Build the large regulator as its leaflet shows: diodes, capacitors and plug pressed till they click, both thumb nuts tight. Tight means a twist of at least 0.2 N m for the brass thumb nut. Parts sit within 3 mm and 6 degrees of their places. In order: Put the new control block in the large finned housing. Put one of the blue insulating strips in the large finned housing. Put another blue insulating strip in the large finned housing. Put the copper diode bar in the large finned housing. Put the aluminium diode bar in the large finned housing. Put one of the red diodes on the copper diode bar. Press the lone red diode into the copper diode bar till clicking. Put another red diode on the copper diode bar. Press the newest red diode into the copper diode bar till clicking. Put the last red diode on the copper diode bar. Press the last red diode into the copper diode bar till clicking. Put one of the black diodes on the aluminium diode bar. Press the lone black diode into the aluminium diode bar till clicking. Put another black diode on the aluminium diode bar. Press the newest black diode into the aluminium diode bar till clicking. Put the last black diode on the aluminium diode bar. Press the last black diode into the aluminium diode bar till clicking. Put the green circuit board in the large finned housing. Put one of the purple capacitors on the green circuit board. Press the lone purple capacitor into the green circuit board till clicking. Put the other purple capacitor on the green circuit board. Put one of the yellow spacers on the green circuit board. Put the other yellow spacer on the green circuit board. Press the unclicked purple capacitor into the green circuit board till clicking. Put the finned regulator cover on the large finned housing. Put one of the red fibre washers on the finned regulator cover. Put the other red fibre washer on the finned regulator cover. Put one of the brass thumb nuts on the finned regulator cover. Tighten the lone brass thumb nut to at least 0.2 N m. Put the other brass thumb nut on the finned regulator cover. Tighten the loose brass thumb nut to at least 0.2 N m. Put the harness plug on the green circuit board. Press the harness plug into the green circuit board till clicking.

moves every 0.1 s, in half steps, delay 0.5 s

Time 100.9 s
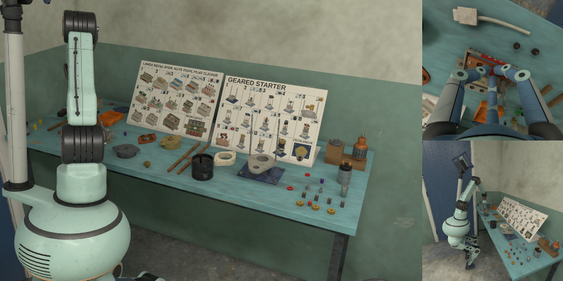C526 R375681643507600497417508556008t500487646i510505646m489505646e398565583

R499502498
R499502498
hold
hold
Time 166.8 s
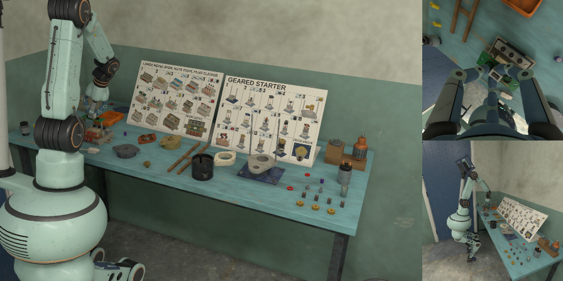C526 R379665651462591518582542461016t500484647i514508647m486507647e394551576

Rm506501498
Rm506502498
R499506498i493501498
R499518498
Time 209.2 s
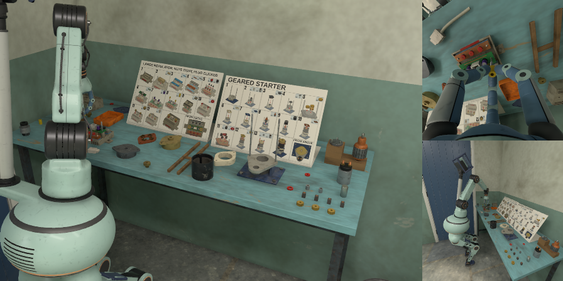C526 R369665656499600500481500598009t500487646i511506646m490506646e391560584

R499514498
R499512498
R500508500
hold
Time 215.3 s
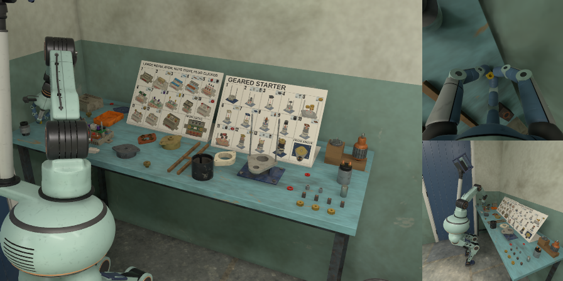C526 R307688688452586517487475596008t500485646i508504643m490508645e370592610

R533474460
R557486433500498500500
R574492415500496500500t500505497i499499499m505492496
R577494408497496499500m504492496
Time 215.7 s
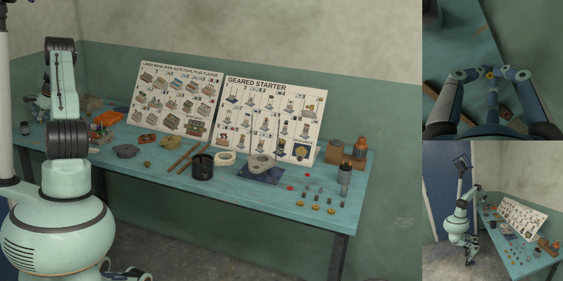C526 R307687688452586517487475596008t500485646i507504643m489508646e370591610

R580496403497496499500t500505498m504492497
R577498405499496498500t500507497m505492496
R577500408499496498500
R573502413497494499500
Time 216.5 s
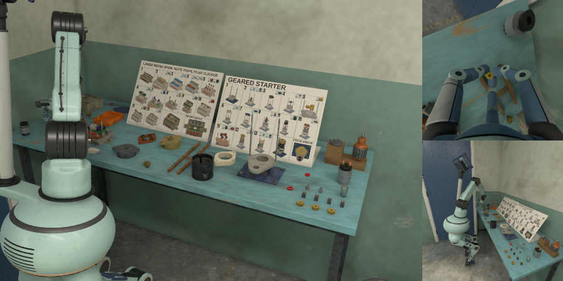C526 R333682657452586516484474595009t500485646i507504643m488506646e385568593

R501514497t500502499m502498499
Rt500499500i501501500m499501500
R500502500t500496500i503502500m497501500
Rt500494500i505503500m495502500
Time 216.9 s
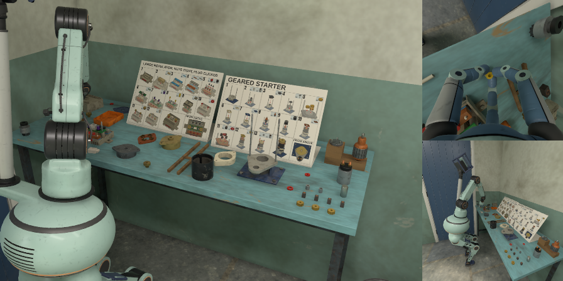C526 R343686646451586514482475595008t500485646i507504642m488506646e391563588

Rt500492500i510505502m491504500
Rt500495500i510505503m493504500
Ri508504503
Ri505503502
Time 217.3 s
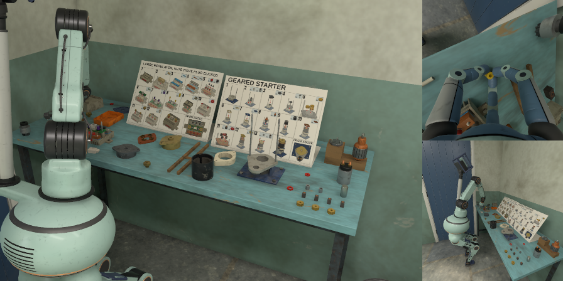C526 R343689646452586514482475595010t500484646i507505643m488508646e391565590

Rt500500501
hold
Ri501501501
hold
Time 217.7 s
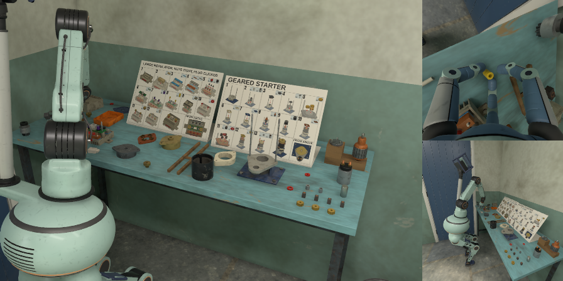C526 R343689646452587514482475595028t500477646i517509645m480511646e391565590

R500496500499500498500t500503500i498499501m503499501
R497478499497500492500t500504499i496498499m504498499
R497462499495498482500t500502500i498499500m503499500
R497466499492496469500
R498478501489496460500
R497488502487498454500
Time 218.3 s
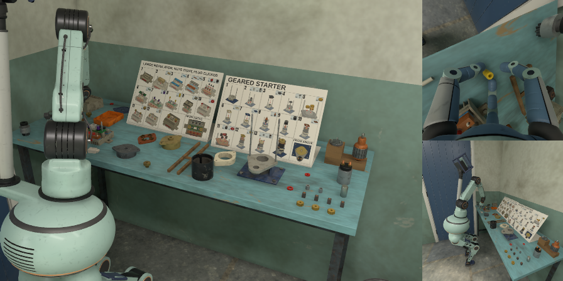C526 R343689646452587514482475595032t500476647i521512646m479512646e391565590

R498500504488498455500
R498514501490498459500
R500518500493500471500
R500510500497500488500
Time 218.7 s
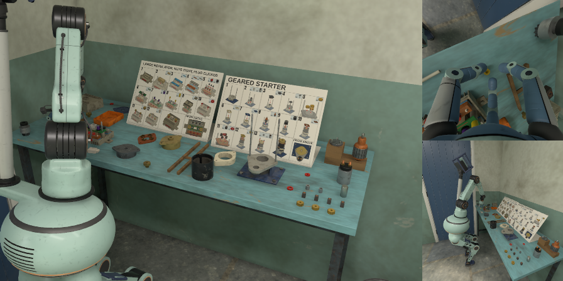C526 R343683645463592510478481596026t500479647i518511646m482511646e389562585

R500502500
hold
R500500500
R500506500
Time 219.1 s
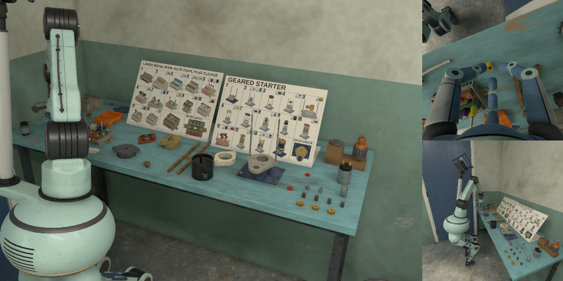C526 R343683646494600501472497596026t500479647i519511647m482511646e381565588

R502514499
R503520498
R502520496
R501516497
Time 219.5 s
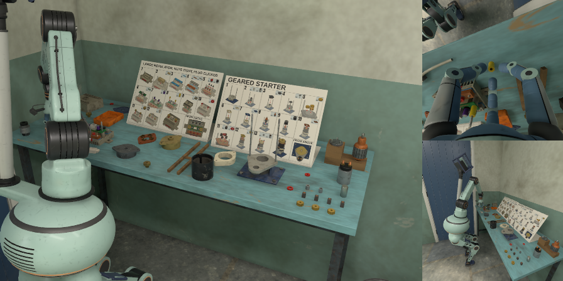C526 R344684646500600500472500596026t500479647i519511647m482511646e379566589

hold
hold
Rt500506500i496497500m503498500
hold
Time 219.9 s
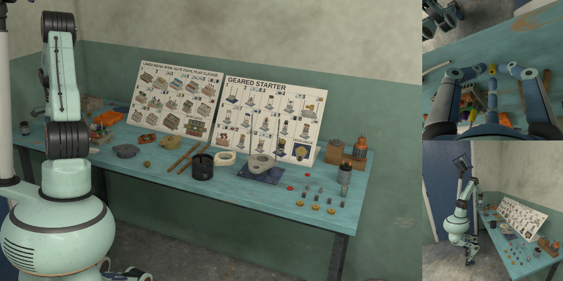C526 R344687645500600500472500596026t500479647i519511647m482511646e378567591

Rt500506500i495497500m504498500
Rt500506500i495497500m504498500
Rt500506500i495498500m504498500
Rt500506500i495497500m504497500
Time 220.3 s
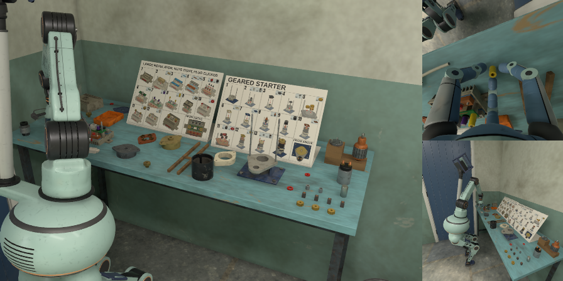C526 R344689645500600500472500596026t500479647i518511647m482511646e378568591

Rt500502499i497499499m502499500
Rt500504498i495497497m504497498
Rt500507496i491495494m508495495
Rt500508496i490494494m510494494
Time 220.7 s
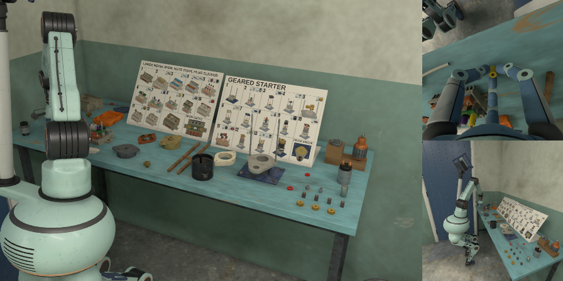C526 R344689645500600500472500596015t500486647i514508647m486509646e378568591

hold
hold
R505480497i491496495
R512458490500496500500
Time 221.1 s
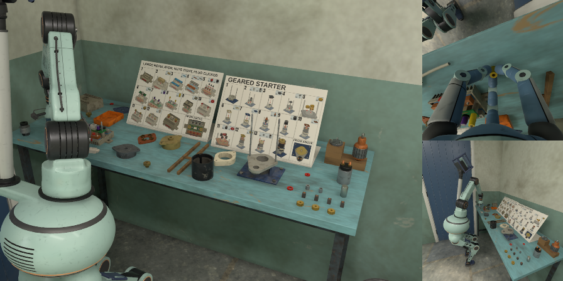C526 R344689645500600500472500596010t500489647i511506647m487508647e378568591

R537446469500480500500
R564444452499464498500
R584442453499456498500
R595444470500456500500
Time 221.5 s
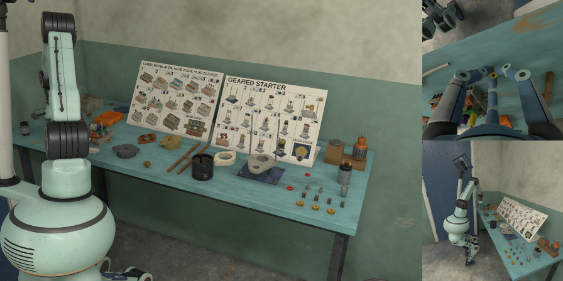C526 R344688645500600500472500596008t500490647i511505646m488507646e378568591

R600450500500460500500
R603456527497466499500
R609458544499466498500
R603466546499468498500
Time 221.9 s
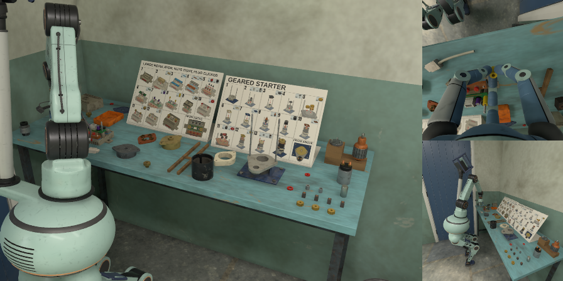C526 R354677638500600500455500589008t500490647i511506646m488507646e385560582

R574492533499478498500
R540518517499490498500
R514520507501496497500
hold
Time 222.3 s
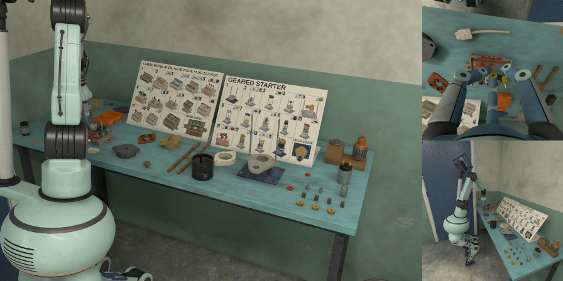C526 R376666639499600500432499573008t500490647i511506646m488507646e395554571

hold
hold
R503508501501500497500
R503514501502500496500i491497496m509494495
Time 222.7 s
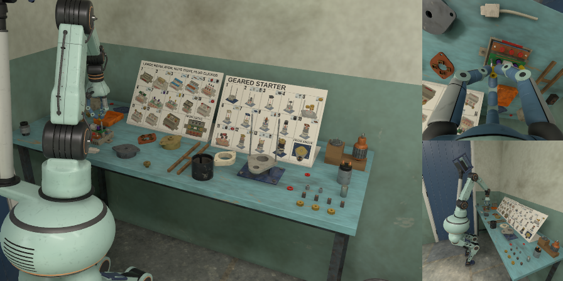C526 R389665645499600500422499563008t500490647i511506646m488507646e398555574

R502514499
R502512499
R500508500
hold
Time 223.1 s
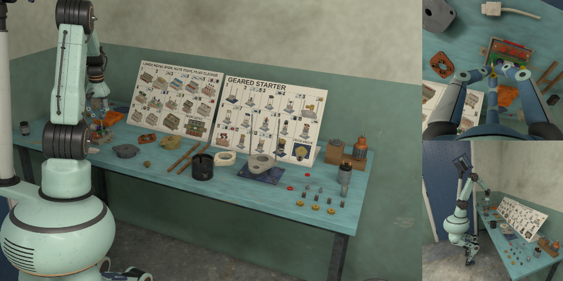C526 R389666646500600500422500563008t500490647i511506646m488507646e398555574

hold
hold
R500510500
R500522500
